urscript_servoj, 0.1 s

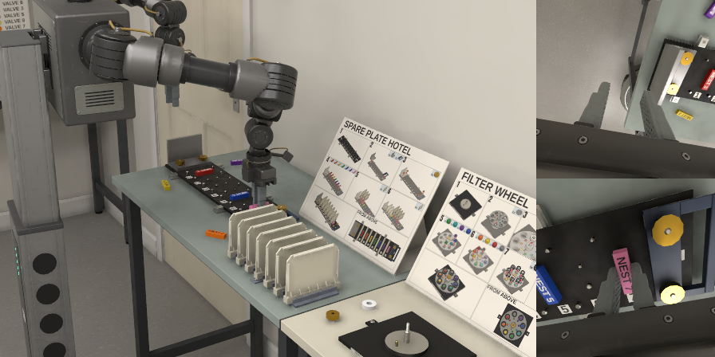R joints 79 20 -114 96 -63 -13 -23, 468 -160 39, 0 0 -100, 13 -99 0, 15. L joints 103 61 -117 126 -74 -4 -20, 395 392 197, 0 0 -100, 13 -99 0, 40. Torso joints 882. Base. Camera -341 -2093 947, 37 85 -37, 92 -40 0
servoj([1.3707, 0.3522, -1.9874, 1.6734, -1.1018, -0.2348, -0.4006]) # right
rq_move(220) # right
servoj([1.7984, 1.0715, -2.0417, 2.1936, -1.2884, -0.0630, -0.3550]) # left
rq_move(162) # left
set_torso([0.882])
set_base([0.000, 0.000, 0.0000])

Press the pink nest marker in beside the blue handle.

servoj([1.3551, 0.3483, -1.9929, 1.6539, -1.0879, -0.2421, -0.4168]) # right
rq_move(255) # right
servoj([1.7983, 1.0707, -2.0417, 2.1933, -1.2885, -0.0628, -0.3545]) # left
set_base([0.000, 0.000, 0.0003])
